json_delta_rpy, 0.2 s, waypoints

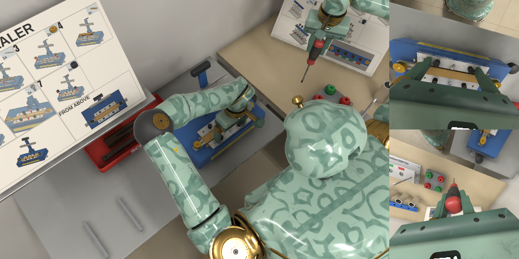R 410 -316 285, 0 0 -100, 78 63 0, 29. L 411 -25 76, 1 0 -100, -11 99 0, 104. Base. Camera 1 392 1096, 41 -27 -87, -55 -83 1

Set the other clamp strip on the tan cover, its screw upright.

{"right": {"position": {"x": -0.1, "y": -0.3, "z": -0.2}, "rotation": {"roll": 0.0, "pitch": -0.2, "yaw": 0.6}, "grip": 0.00}, "left": {"position": {"x": 0.0, "y": 0.0, "z": 10.0}, "rotation": {"roll": -0.3, "pitch": -0.3, "yaw": 0.0}}, "base": {"forward": 0.1, "left": -0.1, "turn_left": 0.0}}
